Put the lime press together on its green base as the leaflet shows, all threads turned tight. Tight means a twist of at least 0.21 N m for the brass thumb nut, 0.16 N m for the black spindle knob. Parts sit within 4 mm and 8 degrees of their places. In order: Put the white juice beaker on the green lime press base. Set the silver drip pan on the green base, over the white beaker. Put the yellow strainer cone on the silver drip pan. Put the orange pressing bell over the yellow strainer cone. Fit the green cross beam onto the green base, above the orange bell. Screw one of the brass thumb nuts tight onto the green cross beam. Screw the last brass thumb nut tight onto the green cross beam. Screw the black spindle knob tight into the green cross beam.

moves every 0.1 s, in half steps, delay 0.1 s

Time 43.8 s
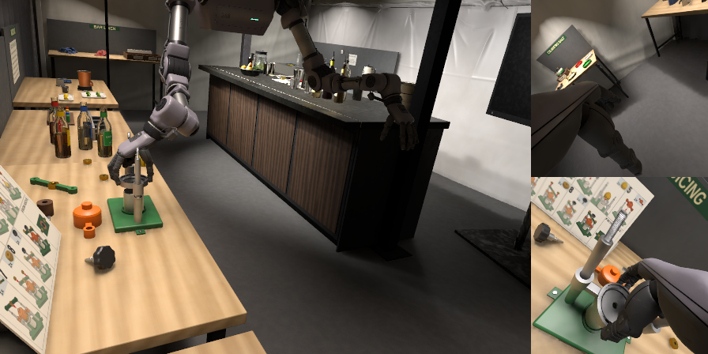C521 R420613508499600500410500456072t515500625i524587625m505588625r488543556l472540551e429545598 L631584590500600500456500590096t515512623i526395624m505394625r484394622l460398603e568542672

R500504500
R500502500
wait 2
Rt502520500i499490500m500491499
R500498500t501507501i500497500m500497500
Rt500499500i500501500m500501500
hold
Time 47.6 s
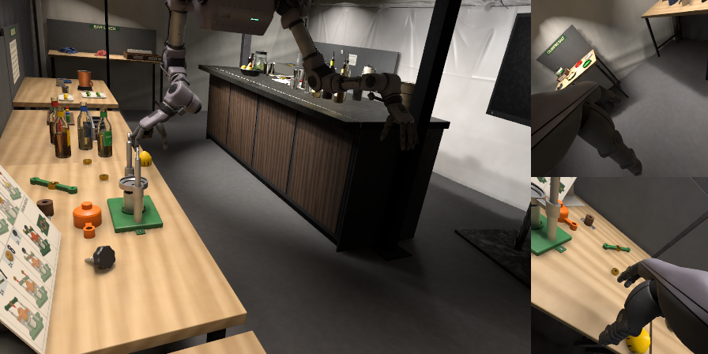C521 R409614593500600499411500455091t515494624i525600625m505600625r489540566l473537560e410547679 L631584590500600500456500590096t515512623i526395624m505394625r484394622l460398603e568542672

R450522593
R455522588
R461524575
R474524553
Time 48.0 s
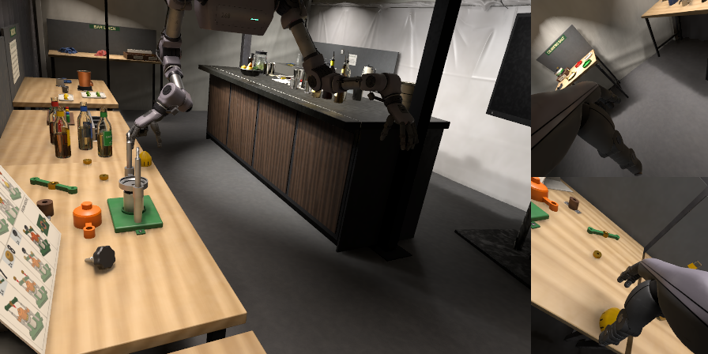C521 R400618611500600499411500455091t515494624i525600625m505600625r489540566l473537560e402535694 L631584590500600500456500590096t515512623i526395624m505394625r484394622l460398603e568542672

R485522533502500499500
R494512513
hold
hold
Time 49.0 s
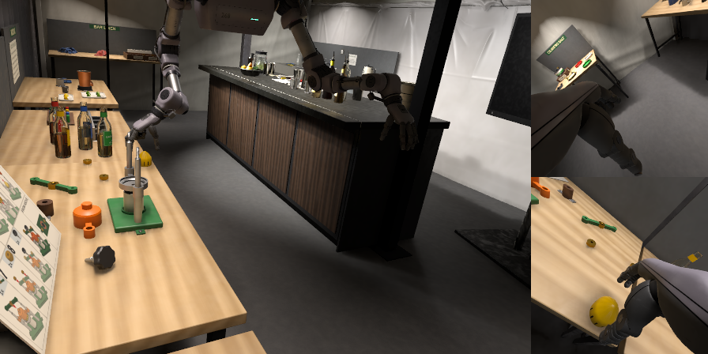C521 R396624619501600500410501455089t515495624i525599625m505599625r489540566l473537560e399532696 L631584590500600500456500590096t515512623i526395624m505394625r484394622l460398603e568542672

R500542500t500505500i499495500m500495500
R500536500t500505500i500495500m500495500
R500526500t500504500m500498500
R500514500t500511500i500494500m500495499r500500498l500500498
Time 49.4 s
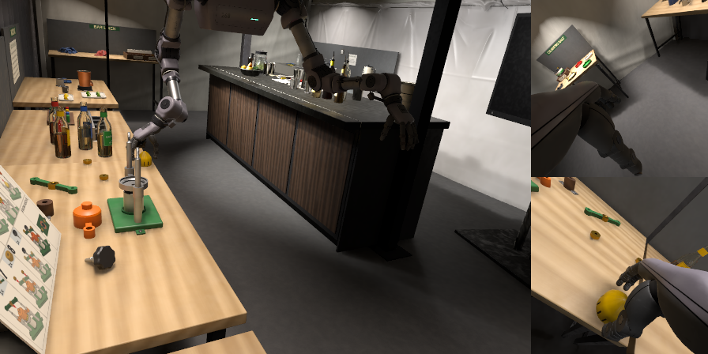C521 R396634619500600500411501455070t515504624i524589625m505590625r489540566l473537560e400535693 L631584590500600500456500590096t515512623i526395624m505394625r484394622l460398603e568542672

R499506498t500501500i500499500m500498500r500499500l500501500
Rt500498500i500501500l500500501
Rr500500501l500500501
hold
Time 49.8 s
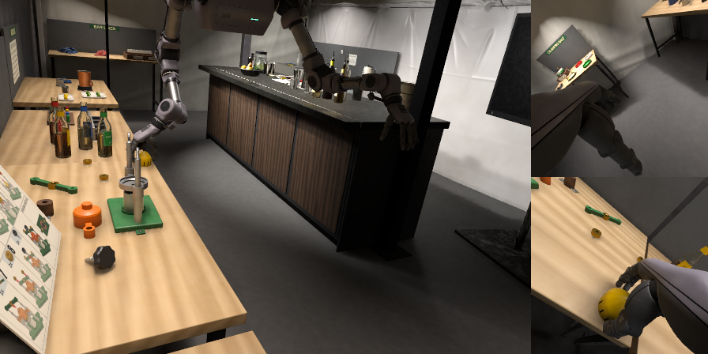C521 R396635619501600500411501455066t515507624i524587625m505588625r489539566l473538560e401536692 L631584590500600500456500590096t515512623i526395624m505394625r484394622l460398603e568542672

hold
Rt500502500i500498500m500498500
Rt500505500i499495500m500495500
Ri499495500m500495500
Rt500505500i499495500m500495500
Rt500504500i500495500m500495500
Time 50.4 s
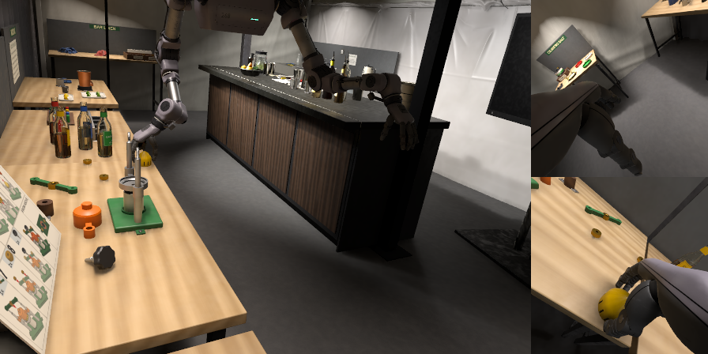C521 R396635619501600500411501455061t515509624i524585625m505585625r489540566l473538560e401536692 L631584590500600500456500590096t515512623i526395624m505394625r484394622l460398603e568542672

Rt500504500i500495500m500495500
Rt500504500i500495500m500495500
Rt500499500i500495500m500500499
Rt500506500i500498500m500498500r500500499
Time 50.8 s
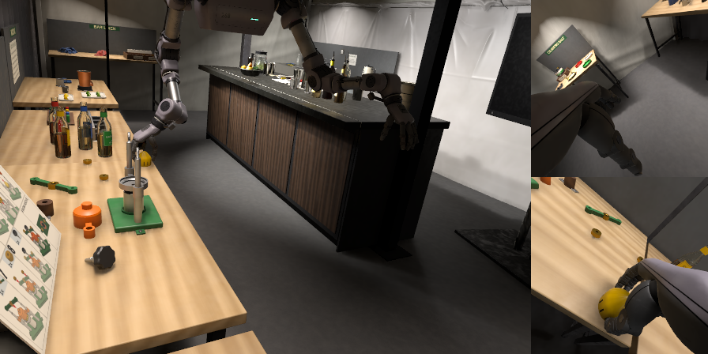C521 R396635619501600500411501455052t515512625i523578625m505579626r489540566l473538560e401536692 L631584590500600500456500590096t515512623i526395624m505394625r484394622l460398603e568542672

Rt501513499i500496500m500495499r500500497l500500498
Rt501520497i500494499m500492498
Rt501518497i499493499m500492498r500500497l500500497
Rt501518497i499490499m500490498r500500497
Rm500489498l500500498
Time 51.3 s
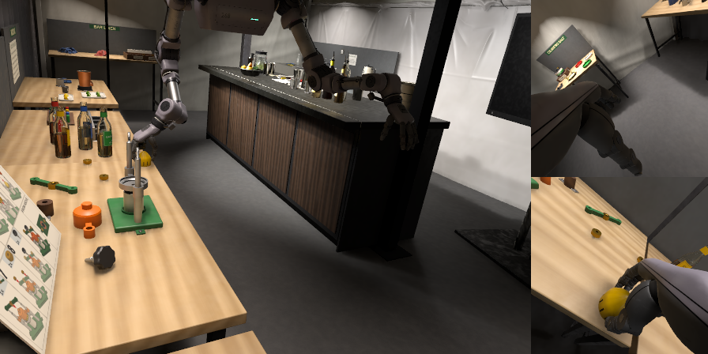C521 R396635619501600500411501455049t515514624i523579625m505579625r489540563l473538557e401536692 L631584590500600500456500590096t515512623i526395624m505394625r484394622l460398603e568542672

Rr500500497l500500498
Rr500500497l500500498
R502490496
R504478488r500501497l500501498
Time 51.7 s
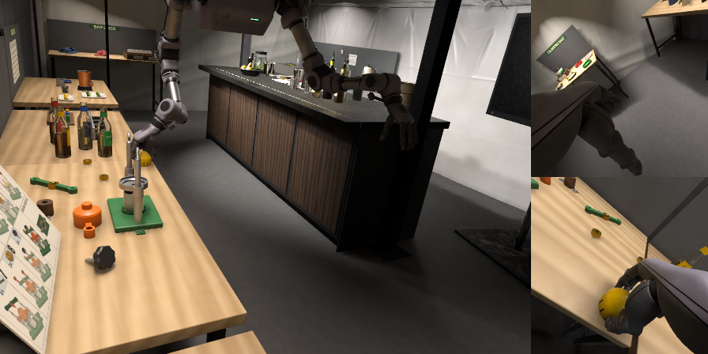C521 R396635619501600500411501455049t515514624i523578626m505578625r489540560l473538555e401536692 L631584590500600500456500590096t515512623i526395624m505394625r484394622l460398603e568542672

R512464465
R521454441
R530448422498492501500r500501499l500501498
R536446413500482500500
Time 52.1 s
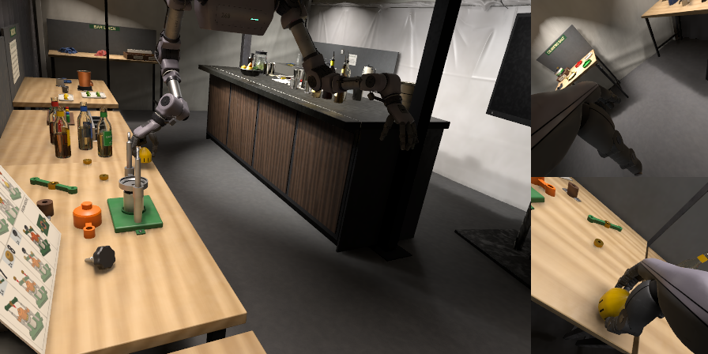C521 R398628612501600500411501455049t515514624i523578626m505578625r488541557l473539553e401537690 L631584590500600500456500590096t515512623i526395624m505394625r484394622l460398603e568542672

R540448406500476500500
R540452406500474500500
R542456407500474500500
R546458405498472501500
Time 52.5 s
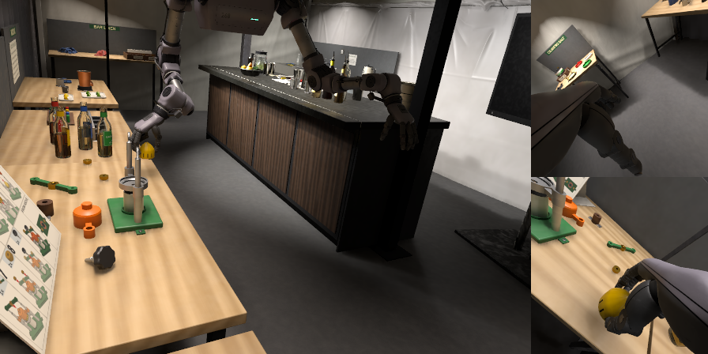C521 R406617593501600500419501442049t515514624i523578626m505578625r488542556l472539551e403543682 L631584590500600500456500590096t515512623i526395624m505394625r484394622l460398603e568542672

R549464406498470501500
R551466406500470500500
R553468405500470500500
R553470405500470500500
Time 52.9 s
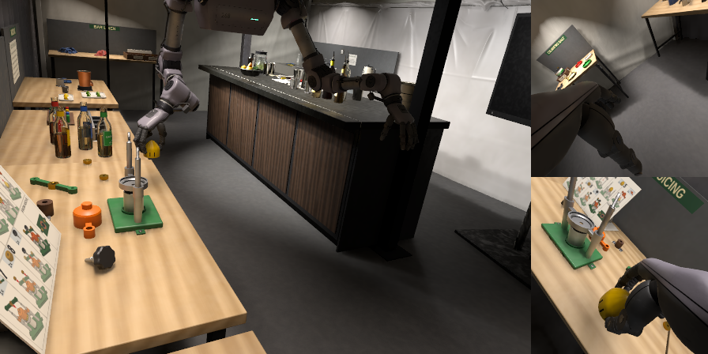C521 R415610575500600500431500427049t515514624i523578626m505578625r488542556l472539551e408551668 L631584590500600500456500590096t515512623i526395624m505394625r484394622l460398603e568542672

R551474406500470500500
R552474404500468500500
R550476400499468498500
R543478400499470498500
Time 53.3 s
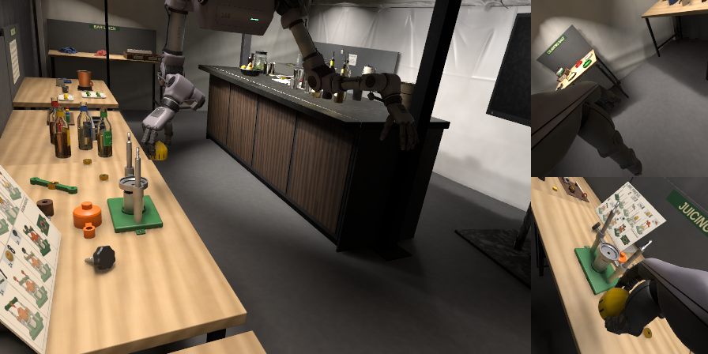C521 R428603552500600500452500412049t515514624i523578626m505578625r488542556l472539551e414555651 L631584590500600500456500590096t515512623i526395624m505394625r484394622l460398603e568542672

R529482396498470501500
R515484393498472501500
R487492396500472500500
R460498403499474498500
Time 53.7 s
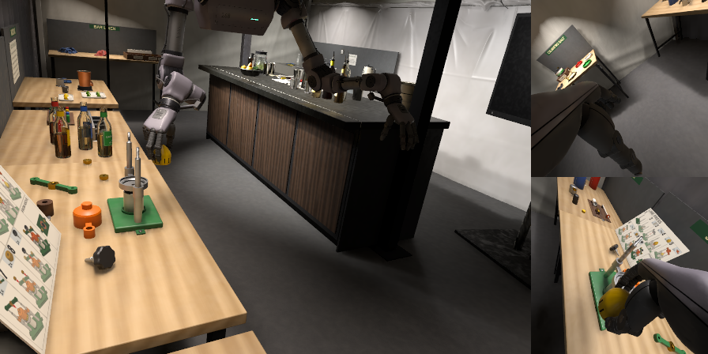C521 R435599529499600500472500404049t515514624i523578626m505578625r488542556l472539551e417556631 L631584590500600500456500590096t515512623i526395624m505394625r484394622l460398603e568542672

R440506419499476498500
R435512441500480500500
R447516462500488500500
R466516478497494499500
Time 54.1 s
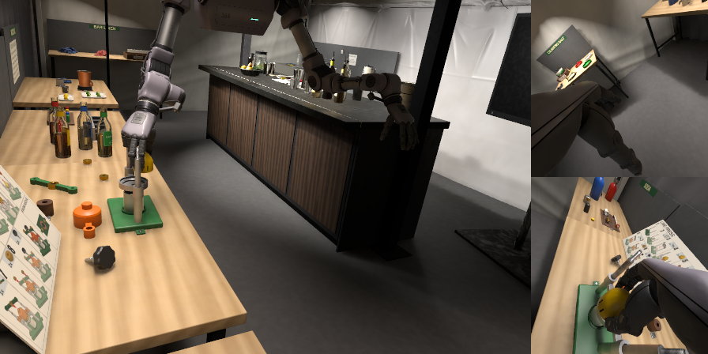C521 R424600512500600500490500400049t515514624i523578626m505578625r488542556l472539551e406550615 L631584590500600500456500590096t515512623i526395624m505394625r484394622l460398603e568542672

R483516491
R493512500500500500500
R500506500
R500504500
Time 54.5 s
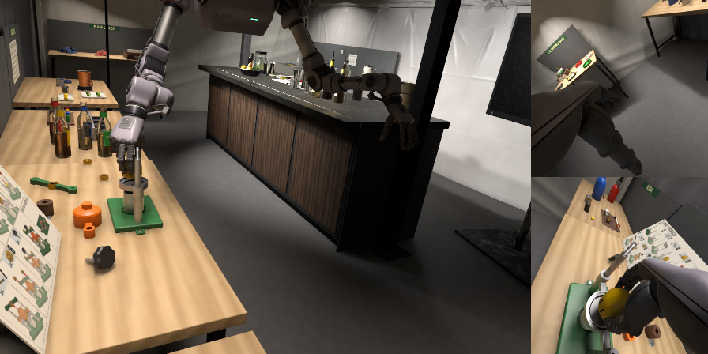C521 R419603509500600500493500400049t515514624i523578626m505578625r488542556l472539551e403549613 L631584590500600500456500590096t515512623i526395624m505394625r484394622l460398603e568542672

hold
hold
hold
R504502502498500501500
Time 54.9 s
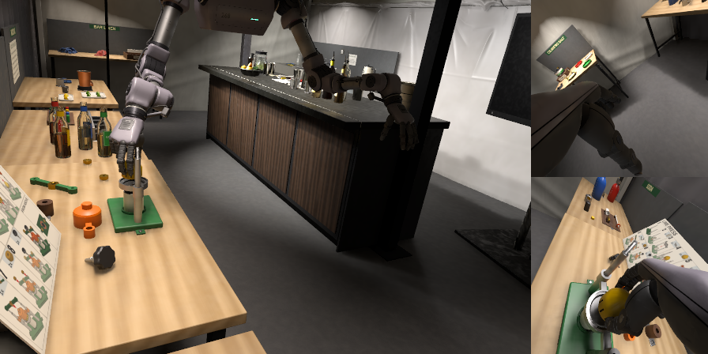C521 R419604509500600500493500400049t515514624i523578626m505578625r488542556l472539551e404549613 L631584590500600500456500590096t515512623i526395624m505394625r484394622l460398603e568542672

R507506503
R507510503
R503512501
R500514500
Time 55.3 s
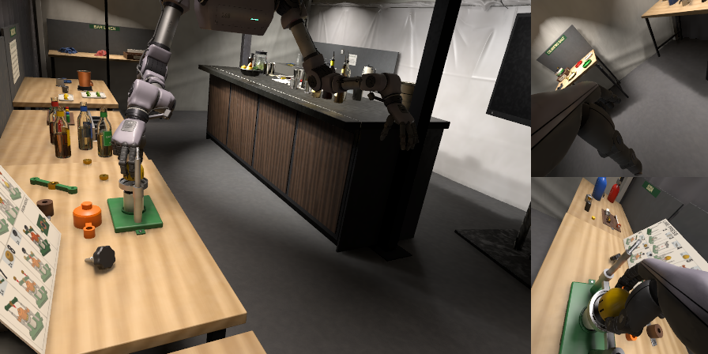C521 R420605509500600499493499400049t515514624i523578626m505578625r488542556l472539551e405550614 L631584590500600500456500590096t515512623i526395624m505394625r484394622l460398603e568542672

R500516500
R500516500
R500516500
R500514500
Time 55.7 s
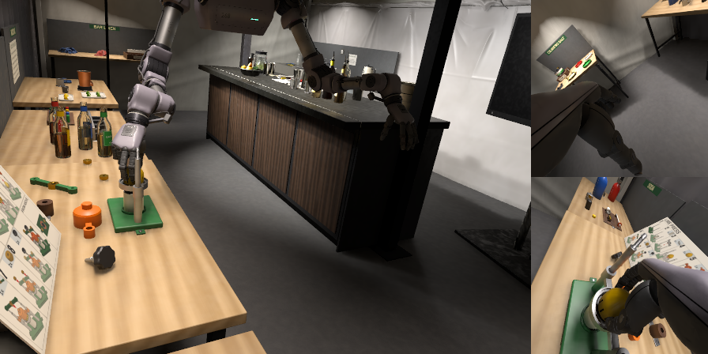C521 R420608509500600499493499400049t515514624i523578626m505578625r488542556l472539551e406550613 L631584590500600500456500590096t515512623i526395624m505394625r484394622l460398603e568542672

R500510500
hold
R500504500
hold
hold
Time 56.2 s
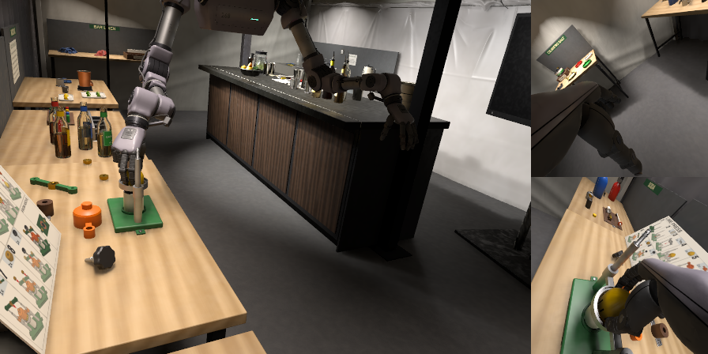C521 R420610509500600499493499400049t515514624i523578626m505578625r488542556l472539551e407550613 L631584590500600500456500590096t515512623i526395624m505394625r484394622l460398603e568542672

hold
R500502500t501509499i500496499m500495499
R500500500t501500500i500499500m500499500
Rt500499500i500501500m500501500
hold
Rt499500500i500501500m500501500
Ri500502500m500501500
Rt500496500i501506500m500506500
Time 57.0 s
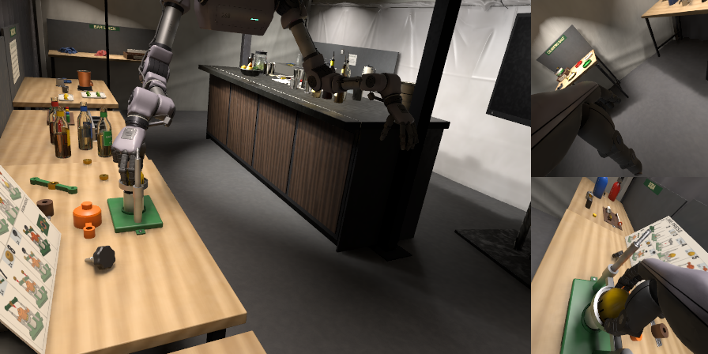C521 R420610509500600499493499400053t515511624i523579626m505579626r488542556l472539551e407550613 L631584590500600500456500590096t515512623i526395624m505394625r484394622l460398603e568542672

Rt501493500i501508500m500508500r500499505l500499504
Rt501495500r500498506
Rt500501500i500501500m500501500r500498506l500499505
R501490502500498500500t500499500i500502500m500502500r500499505l500499505
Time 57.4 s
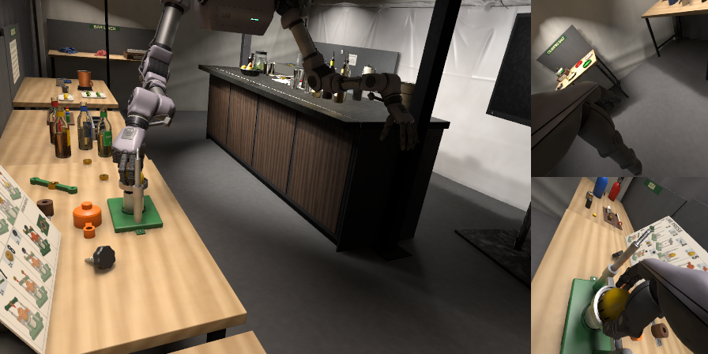C521 R420610509500600499493499400066t515506624i524586626m505586626r489541560l473538554e407550613 L631584590500600500456500590096t515512623i526395624m505394625r484394622l460398603e568542672

R500476504500494500500t500496500i500505500m500505500r500500504
R502464508500490500500t500491500i501509500m500509500
R505456513500486500500t500492500m500508500
R508446516500484500500
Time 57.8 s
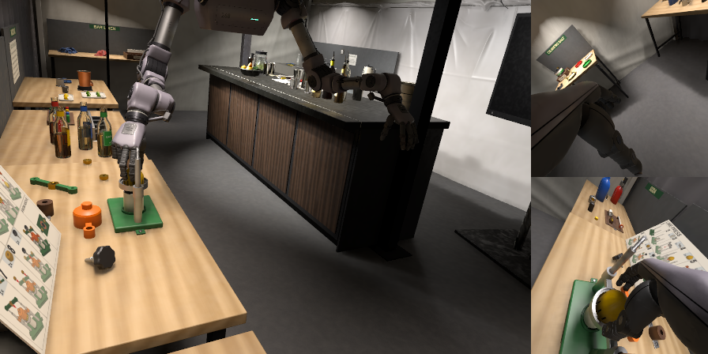C521 R421606510500600499497499400074t515502624i525591626m505591626r489540565l473537559e404550614 L631584590500600500456500590096t515512623i526395624m505394625r484394622l460398603e568542672

R510438520500482500500
R512430523502478499500i500501500
R514420527502472499500
R515416528500470500500
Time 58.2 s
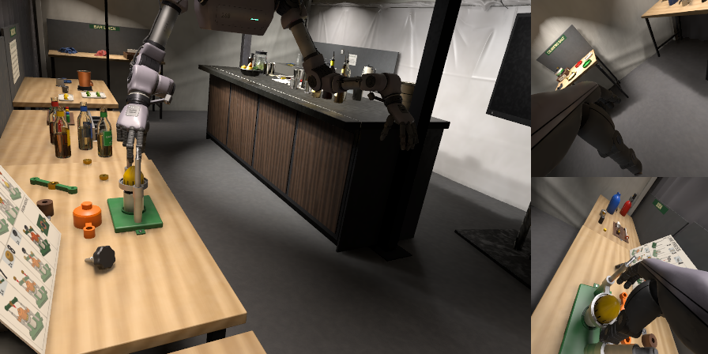C521 R423593514500600499511499401083t515497624i525595626m505596626r489540566l473537559e396548617 L631584590500600500456500590096t515512623i526395624m505394625r484394622l460398603e568542672

R514412531500468500500
R515410528502466499500
R513416525502468499500
R507450512502474499500
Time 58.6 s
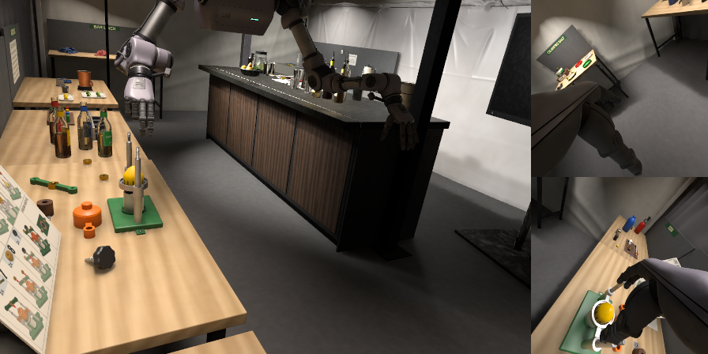C521 R426574521500600498533498406084t515497624i525596626m505596626r489540566l473537559e382541616 L631584590500600500456500590096t515512623i526395624m505394625r484394622l460398603e568542672

R498496497502480499500
R497516490502488499500
hold
hold
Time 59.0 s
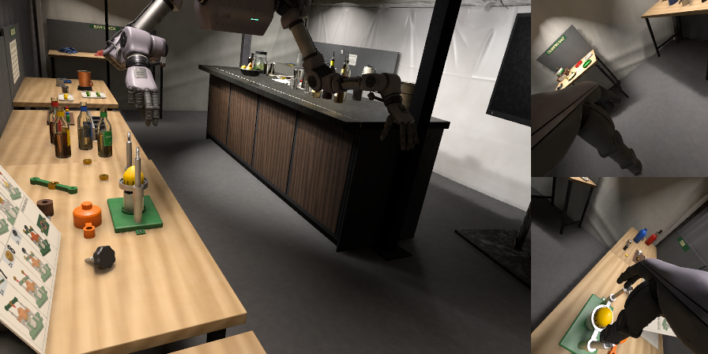C521 R426570521500600499547499412084t515497624i525596626m505596626r489540566l473537559e376536613 L631584590500600500456500590096t515512623i526395624m505394625r484394622l460398603e568542672

hold
B500498500
B502490500
R499500498 B506476500
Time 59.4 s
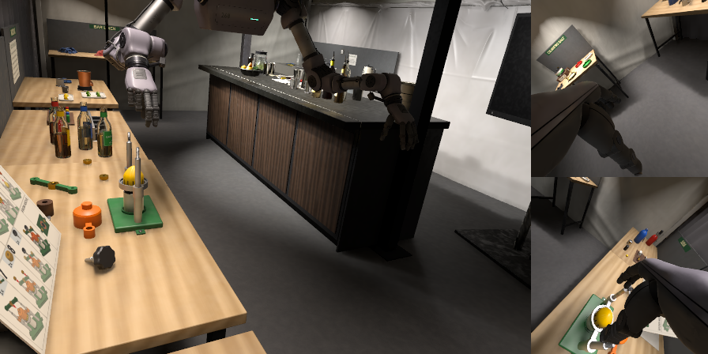C521 R426570521500600499548499412084t515497624i525596626m505596626r489540566l473537559e376536613 L631584590500600500456500590096t515512623i526395624m505394625r484394622l460398603e568542672

B509462500
B512450500
B513445499
B513445499
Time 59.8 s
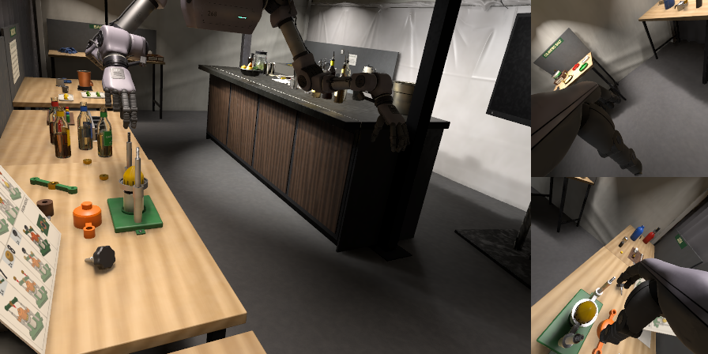C521 R412570509500600499548499412084t515497624i525596626m505596626r489540566l473537559e364536604 L617584578500600500456500590096t515512623i526395624m505394625r484394622l460398603e556542662

B512449500
B509459500
B507470500
B503485500
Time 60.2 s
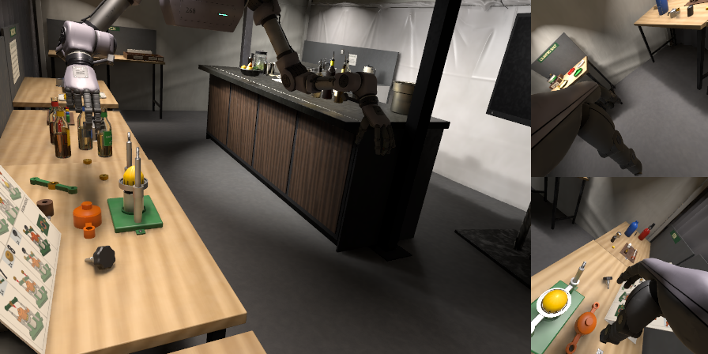C521 R397570497500600499547499412084t515497624i525596626m505596626r489540566l473537559e347536589 L602584565500600500456500590096t515512623i526395624m505394625r484394622l460398603e539542648

hold
hold
hold
hold
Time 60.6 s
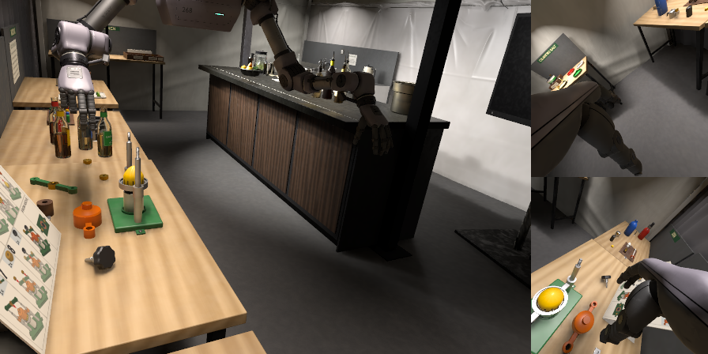C521 R394570495500600499547499412084t515497624i525596626m505596626r489540566l473537559e344536587 L599584563500600500456500590096t515512623i526395624m505394625r484394622l460398603e536542646

hold
hold
R498526492500490500500
R496554481500480500500
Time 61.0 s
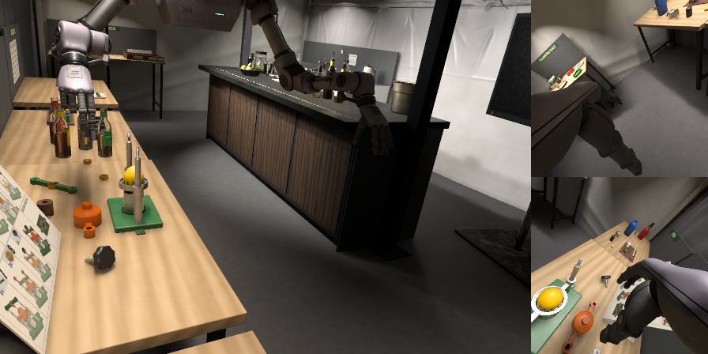C521 R394570495500600499548499412084t515497624i525596626m505596626r489540566l473537559e344536587 L599584563500600500456500590096t515512623i526395624m505394625r484394622l460398603e536542646

R498580480500472500500
R501590486500468500500
R500598493500466500500
R500598496500466500500
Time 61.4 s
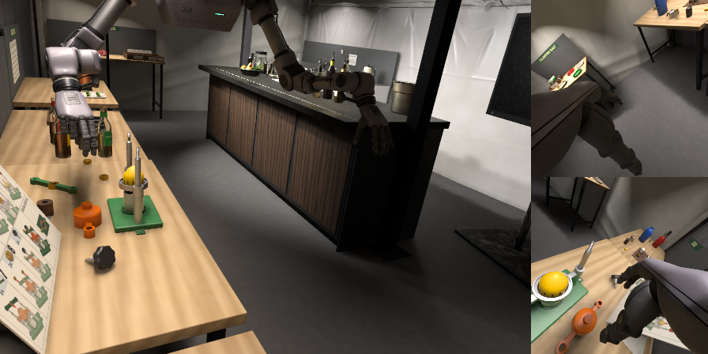C521 R394588491500600500566500424084t515497624i525596626m505596626r489540566l473537559e350539586 L599584563500600500456500590096t515512623i526395624m505394625r484394622l460398603e536542646

R501600497500468500500
R501596497500470500500
R501588497500474500500
R499580498498476501500
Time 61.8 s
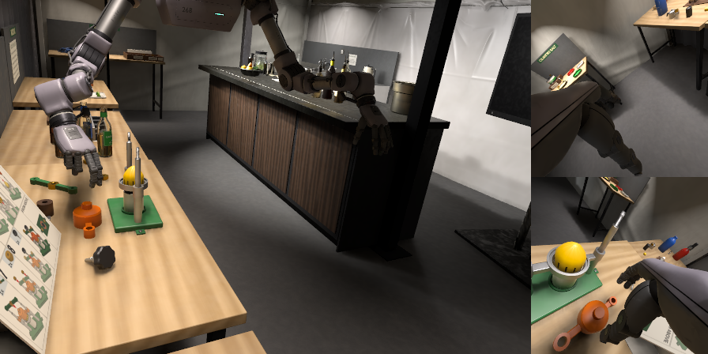C521 R394609490501600500581500442084t515497624i525596626m505596626r489540566l473537559e360543581 L599584563500600500456500590096t515512623i526395624m505394625r484394622l460398603e536542646

R500562500498482501500
R501540502500490500500
R500522500
hold
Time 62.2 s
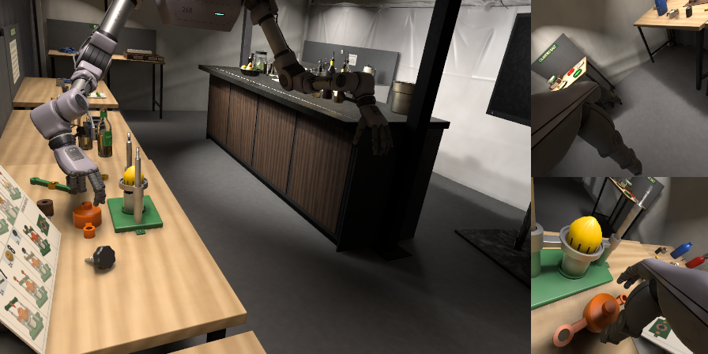C521 R394620490501600500587499451084t515497624i525596626m505596626r489540566l473537559e368543575 L599584563500600500456500590096t515512623i526395624m505394625r484394622l460398603e536542646

R499502498
hold
hold
hold
R498520501499500503500
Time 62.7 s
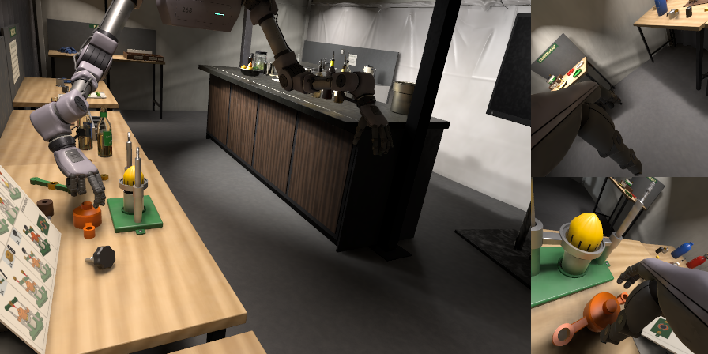C521 R394622490501600500587499451084t515497624i525596626m505596626r489540566l473537559e369542574 L599584563500600500456500590096t515512623i526395624m505394625r484394622l460398603e536542646

R498540501
R501550502
R502546499
R500538500
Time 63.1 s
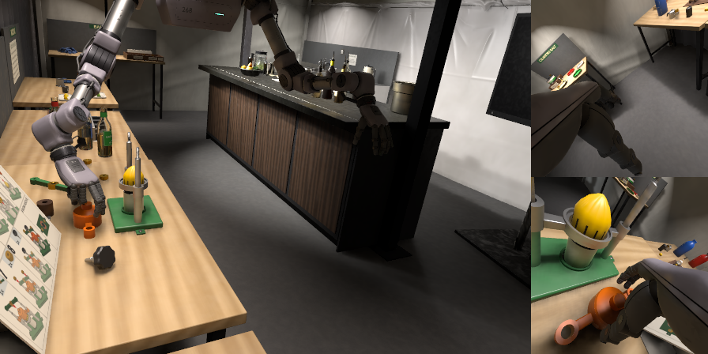C521 R394630491500600500587500451084t515497624i525596626m505596626r489540566l473537559e373542571 L599584563500600500456500590096t515512623i526395624m505394625r484394622l460398603e536542646

R500526500
R500516500
hold
R500502500
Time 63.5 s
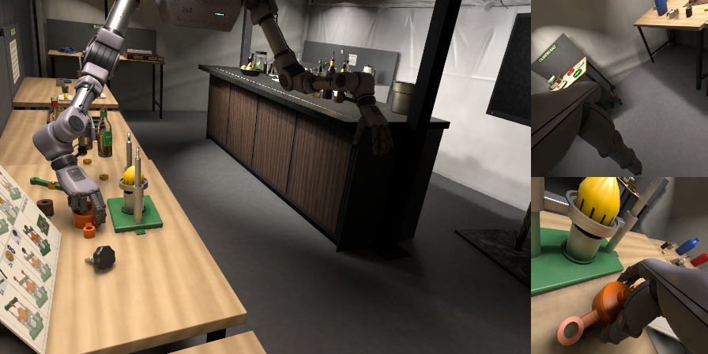C521 R394635490500600500587500451084t515497624i525596626m505596626r489540566l473537559e378539565 L599584563500600500456500590096t515512623i526395624m505394625r484394622l460398603e536542646

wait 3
Rt500504500i500498500m500497500
Rt500505500i500496500m500496500
Rt500505500m500495500
Rt500505500i500496500m500495500
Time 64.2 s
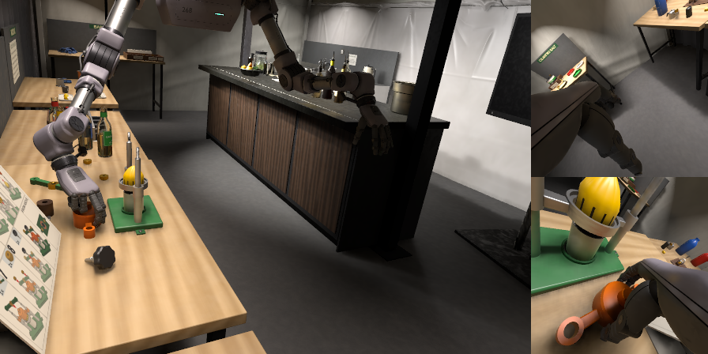C521 R394635490499600500587500451078t515500624i525594626m505594626r489540566l473537559e378539565 L599584563500600500456500590096t515512623i526395624m505394625r484394622l460398603e536542646

Rt500505500i500496500m500495500
Rt500505500i500496500m500495500
Rt500499500i500496500m500495500
Rt500499500i500496500m500500499
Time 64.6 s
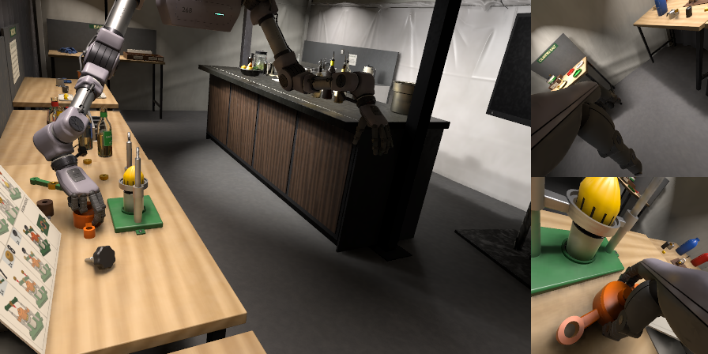C521 R394635491499600500587500451070t515504624i524590626m505589626r489540566l473537559e378539565 L599584563500600500456500590096t515512623i526395624m505394625r484394622l460398603e536542646

Ri500496500
Rt500508500i500499500m500497499
Rt501523499i500493500m500490499r500500498l500500498
Rt502535496i499486500m500484498r500500497
Rt502536494i499483499m500483497l500500497
Rt503536494i499481499m500481497r500500497
